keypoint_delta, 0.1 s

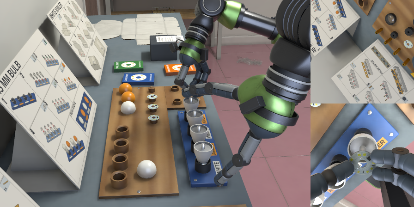R 93 482 1003, -1 100 -2, 65 2 76, 19, tips 0 -18 128, 12 18 130, -12 18 130. L 77 333 534, -63 65 43, 25 69 -68, 126, tips 0 75 145, 12 -74 147, -12 -74 147. Base. Camera 581, -1 46 89, 100 2 0

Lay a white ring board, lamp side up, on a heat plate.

R500523501501500504495500497t500500500i500499500m500499500 L500500500 B500500500
